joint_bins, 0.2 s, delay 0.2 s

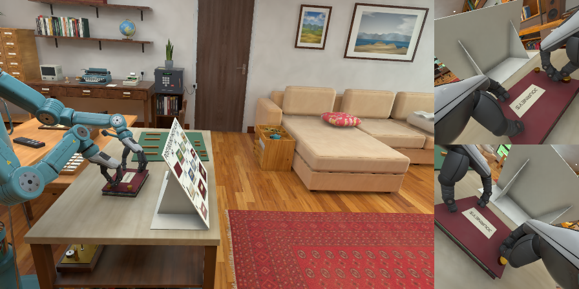R joints 27 13 -52 103 -11 -99 78, 447 -106 844, 1 0 -100, 87 -50 0, 0, tips 16 50 119, 22 55 125, 6 53 123. L joints 49 2 -36 48 63 -58 -30, 551 -8 842, -21 -27 -94, -66 74 -7, 58, tips 19 -11 124, 21 -83 125, 6 -84 125. Torso joints 359. Base. Camera 294 -1109 1388, 49 79 -36, 86 -51 6

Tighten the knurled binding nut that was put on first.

129 128 129 131 129 124 126 0 127 115 132 130 137 130 129 136 130 128 128 128 128 128 128 128 156 128 128 128 128 128 128 128 128 128 128 128 128 128
